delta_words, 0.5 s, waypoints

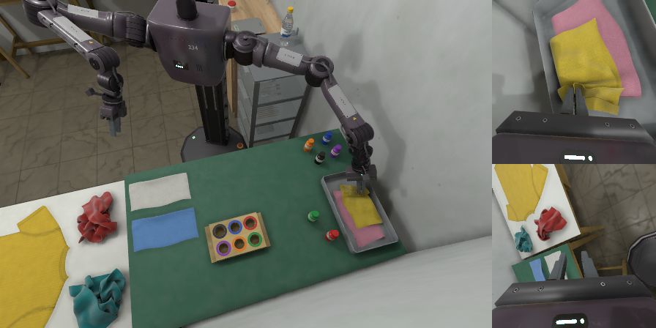R -508 835 580, -18 87 -47, 5 48 87, 28. L 530 960 386, 31 85 -43, -92 38 10, 3. Base. Camera 996, 3 89 46, 100 -3 0

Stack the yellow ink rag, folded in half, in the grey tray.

R right 0 L right 1 up 1 away 11 tipaway 2 tipleft 1 close 3 B500500500
